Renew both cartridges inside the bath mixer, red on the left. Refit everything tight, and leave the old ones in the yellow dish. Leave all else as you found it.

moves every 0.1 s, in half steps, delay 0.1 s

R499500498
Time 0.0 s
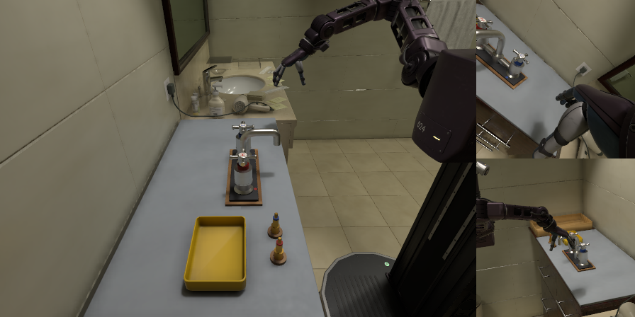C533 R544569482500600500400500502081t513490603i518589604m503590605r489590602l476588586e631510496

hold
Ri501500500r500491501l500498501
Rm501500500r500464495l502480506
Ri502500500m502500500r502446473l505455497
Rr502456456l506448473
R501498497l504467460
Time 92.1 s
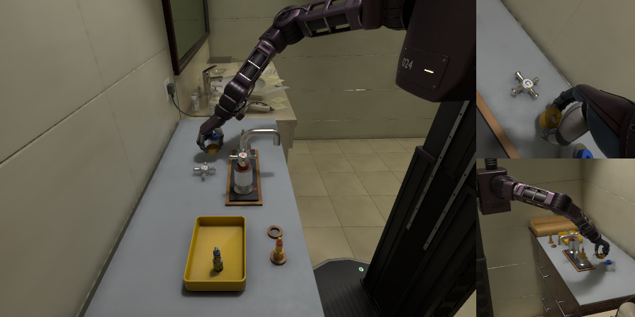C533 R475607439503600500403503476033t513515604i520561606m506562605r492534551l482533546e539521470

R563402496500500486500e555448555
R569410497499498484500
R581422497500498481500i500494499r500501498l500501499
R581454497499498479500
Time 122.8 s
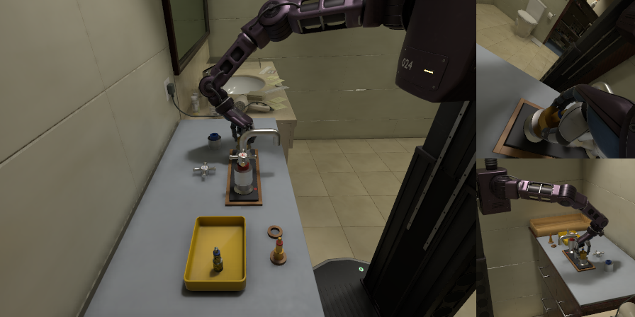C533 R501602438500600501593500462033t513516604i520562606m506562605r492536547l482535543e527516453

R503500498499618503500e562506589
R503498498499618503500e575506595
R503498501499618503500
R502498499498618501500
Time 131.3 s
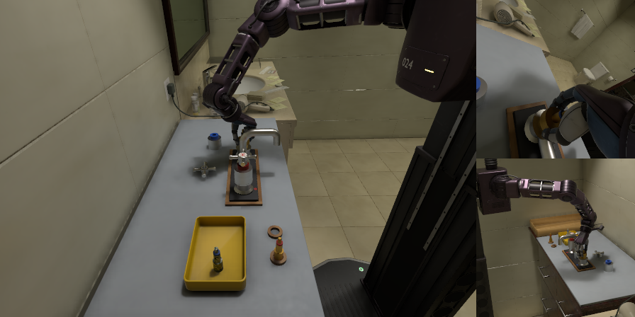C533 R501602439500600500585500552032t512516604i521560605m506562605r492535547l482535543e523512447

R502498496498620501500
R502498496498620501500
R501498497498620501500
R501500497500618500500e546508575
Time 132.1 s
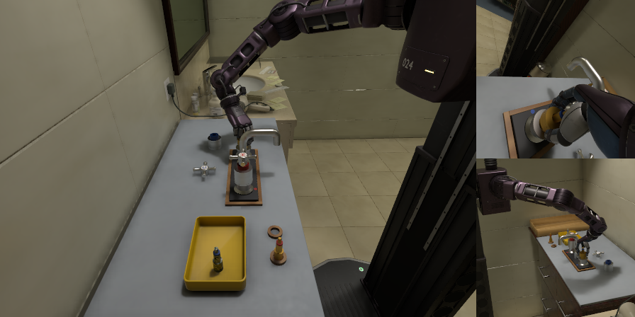C533 R501602439500600501548501413031t506517604i522559605m506562605r492535547l482535543e537517468

Rt516528491m498483493
Rt518528491i495487496
R499498498
Rt512521495i497489498m500489497
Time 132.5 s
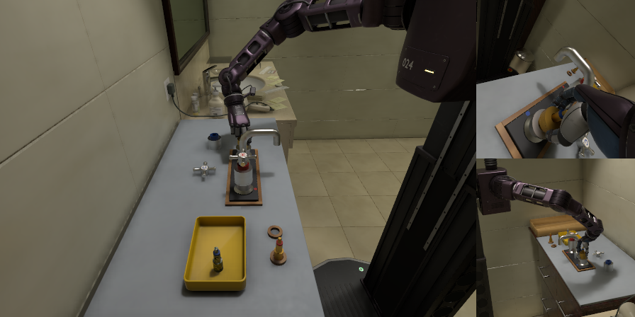C533 R501602438500600500529500404030t507517604i522560605m505561605r492536547l482535543e540516472

Rt502506499i500496499m500497499
R503498501500504500500t499499500i501501500m501502501
Rt499497500i501503500m500503500
R502498499501498502500t500494500i500505500m500505500
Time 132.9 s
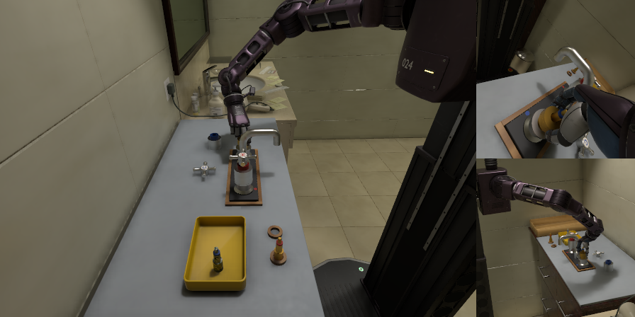C533 R501602438500600500529500404033t506516604i522561605m506562605r492536547l482535543e540516472

R502492499501470502500t504483499i500516499m500517499r500499504l500499503
R502488496500438500500t505486500i498514499m500517499r500499503
R502482496500412500500t505491500i498509500m500509500r500498506l500498505
R502480496502398499500t503499500m499500500r500499504
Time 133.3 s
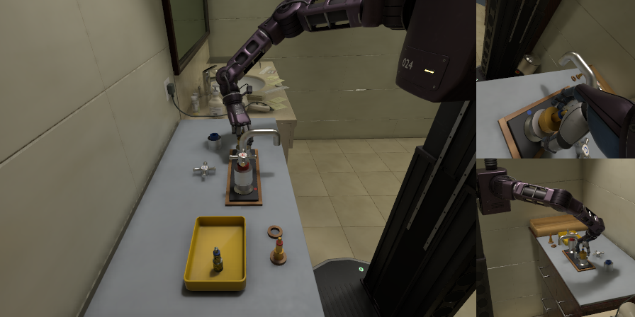C533 R501601439499600500546500411060t509503604i522575605m506577605r492535550l482534545e538516470

R501478497502390499500r500499504l500500502e454492437
R501478497502388499500t501501500m500498500l501500501e445468423
R501478497502388499500l501500501e449446418
R501476497502388499500r500500501e460444428
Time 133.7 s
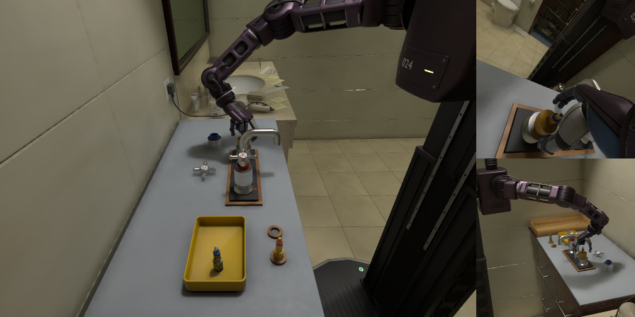C533 R501597438500600500593500462062t512502604i520577605m505577605r492533555l482533548e529514458

R503476498502388499500l500500501e477450448
R504478500502390499500l500500501e486458466
R503478501500388500500
R502478499500388500500
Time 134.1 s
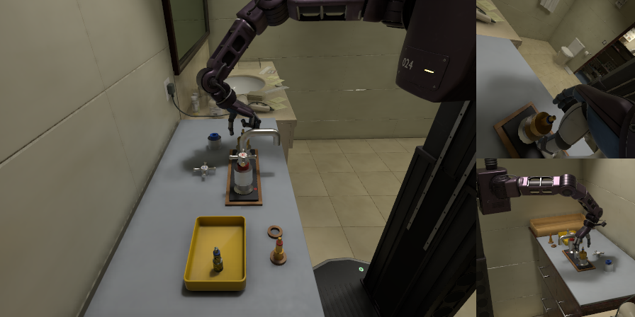C533 R501594438500600500596500527062t512502604i520577605m505577605r492533555l482533549e523504447

R501478497502390499500
R502478496503392501500
R503478498500392500500
R498478501500390500500
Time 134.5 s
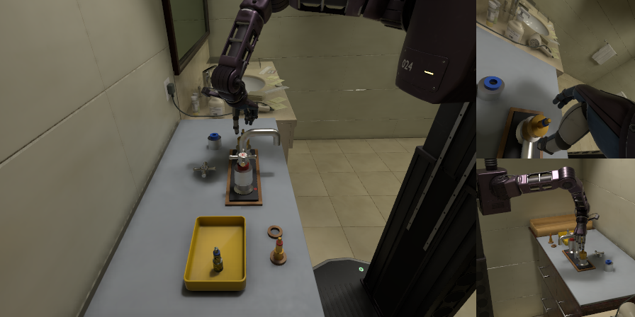C533 R501589438500600500544500590062t512502604i520577605m505577605r492533555l482533550e524496446

R487482510500390500500
R470488523501396502500
R445504544499412503500
R425522561500428500500e542542575
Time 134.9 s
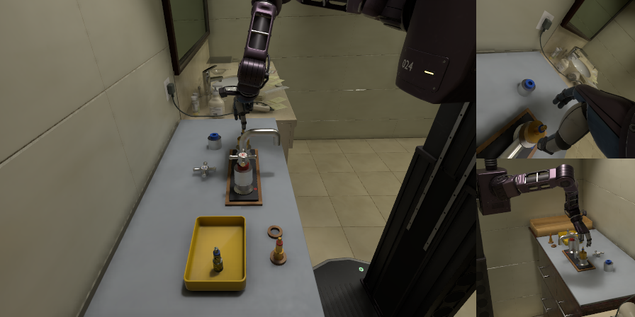C533 R498586441500600500471500596062t512502604i520577605m505577605r492533555l482533550e529493457

R418542569500440500500e536564562
R421552570501448502500e534570552
R432556561499456503500
R443550552499464503500
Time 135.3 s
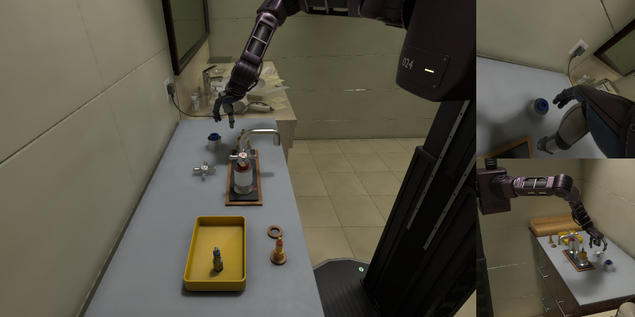C533 R483593453501600500432501574062t512502604i520577605m505577605r492533555l482533550e536503468

R460544534499474503500e516558514
R476534522499484503500e516556514
R491520515e515538512
Re504510502
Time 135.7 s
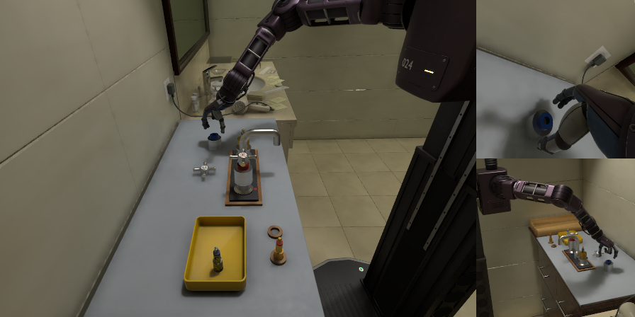C533 R475602460501600500419501559062t512502604i520577605m505577605r492533556l482533550e539513471

R500500500501500502500
hold
hold
R502514499
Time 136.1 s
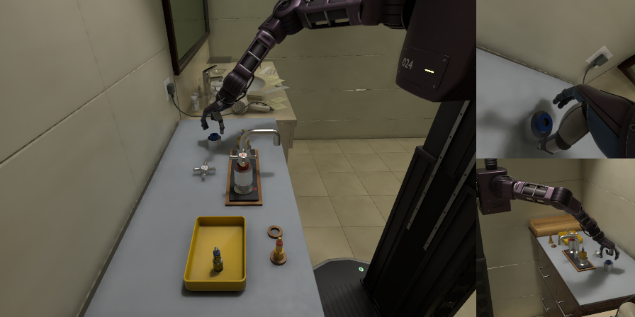C533 R474602461500600500418500558062t512502604i520577605m505577605r492533556l482533550e539514471

R502538496e500534493
R502552496e497548488
R502550499
R502532499
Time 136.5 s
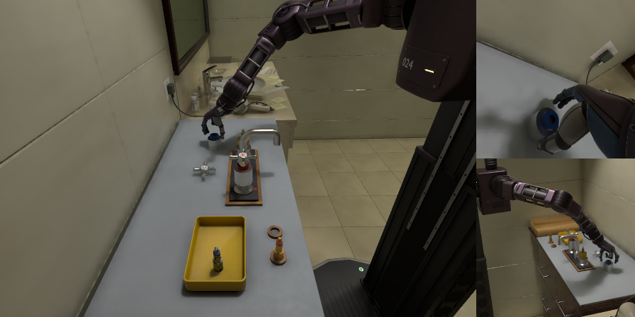C533 R474609461500600500419500558062t512502604i520577605m505577605r492533556l482533550e538519470

R502514499
hold
hold
hold
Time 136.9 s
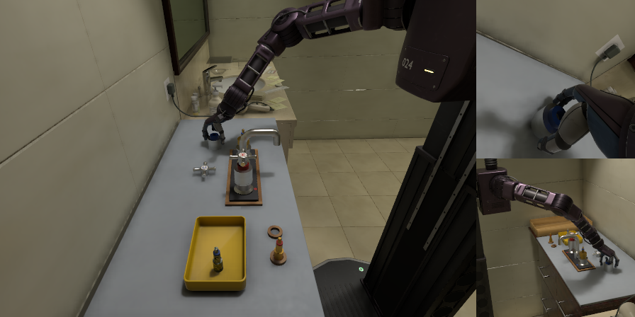C533 R474613461500600500419500558062t512502604i520577605m505577605r492533556l482533550e538522468

hold
hold
R503498498
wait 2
Rt501503500i500499500m500499500
Rt501507500i500495500m500495500
R501496497
Rt500506500i500495500m500495500
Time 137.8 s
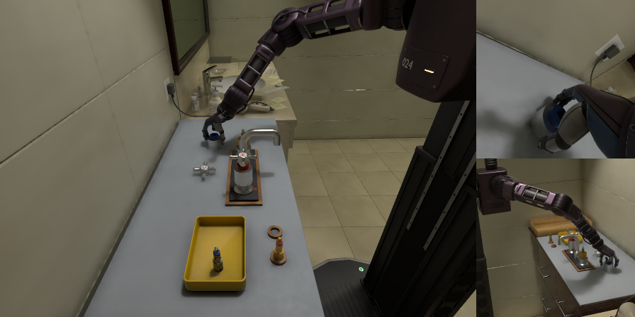C533 R474613461500600500419500558060t512503604i520576605m505576605r492533556l482533550e538522468

Rt500506500i500495500m500495500
Rt500505500i500495500m500495500
Rt500500501i500495500m500495500
Rt500501500i500499500m500499500
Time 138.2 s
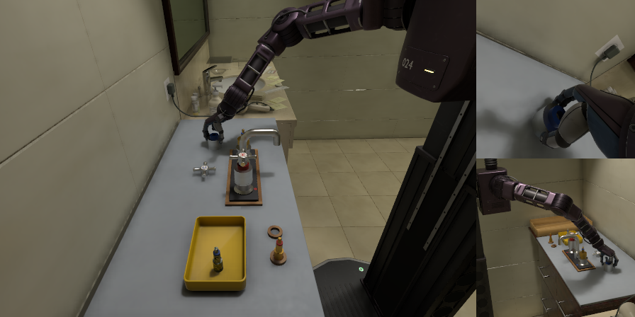C533 R474613461500600500419500558046t513510604i520569605m505570605r492533556l482533550e538522468

Rt500506500i499498500m500498500r500500499
Rt501513499i499497500m500497500r500500498l500500498
Rt501514498i499495499m500495499r500500497l501500498
R502494499
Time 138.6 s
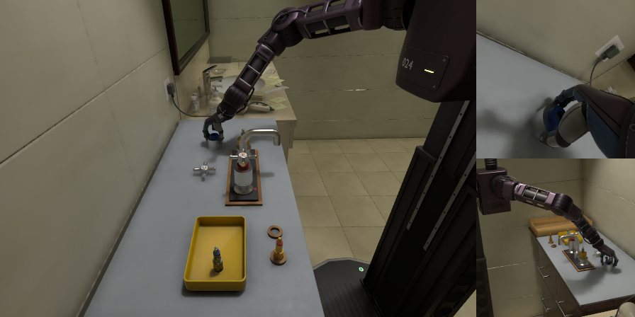C533 R474613461500600500419500558045t513511604i520568606m505569605r492533555l482533550e538522468

R502486499i500493499m500493498r500500498l501500498
R509470492r500500498
R523454481t500512499m500493499r500500498l500500498
R537436468
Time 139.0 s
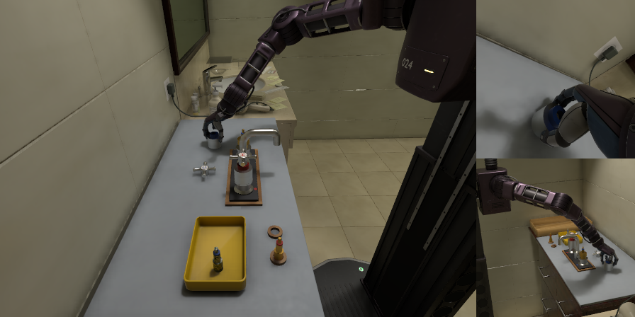C533 R474610460500600500419500558044t513512604i520568605m505568605r492533552l483533547e539521469

R547422462r500500498l500500498
R551414457
R553412456
R555414452i499494500r500501498l500501499
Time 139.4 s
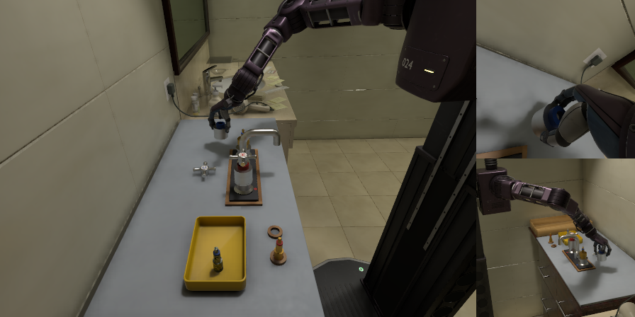C533 R481599455500600500419499558044t513512605i521568605m505568605r492533550l482533545e544513476

R560420449
R567440444
R571470440e498488501
R557510451e486502490
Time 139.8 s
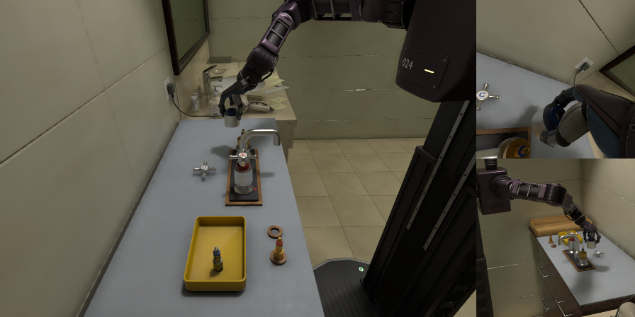C533 R494582444499600500419499558044t513512605i520568605m505568605r492534548l482534544e548507480

R530544472t501513498r499501499l500501499
R510558489
R503550498
R503530498
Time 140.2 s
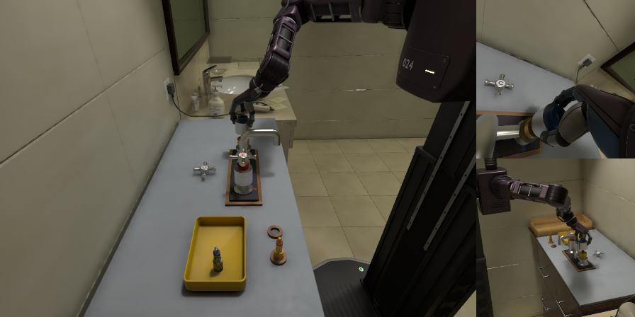C533 R501587438500600501419500558044t513512605i520568605m505568605r491535547l482535543e545510478

R503512498
Rr500501500
hold
hold
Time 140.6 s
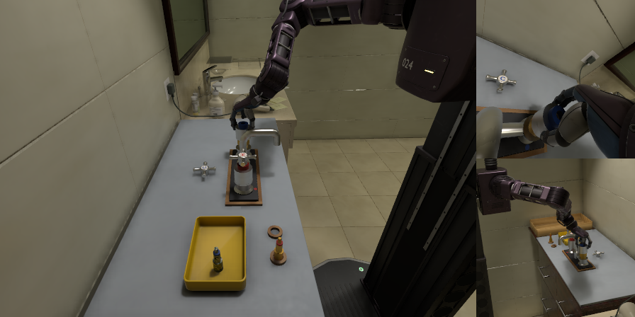C533 R501591438500600500419500558044t513512605i520568605m505568605r491536547l482535543e544512477

R501500497
R501502497
R501508497
R501514497
R501516497
R501516497
